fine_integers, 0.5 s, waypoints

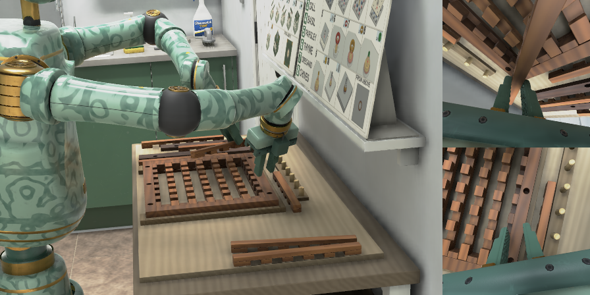R 572 -80 79, -13 43 -89, 91 41 7, 24. L 536 149 90, 46 17 -87, -55 83 -13, 17. Base. Camera 300 -1679 606, 10 95 -28, 99 -12 -5
57220,-8034,7937,-14775,-23261,-4321,2368,53605,14918,9035,-7969,25117,281,1708,0,0,0

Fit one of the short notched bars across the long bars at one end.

61781,-10420,6452,-18522,-19121,-6928,2368,46821,13014,8643,-1271,26585,39,0,-7,-2,0
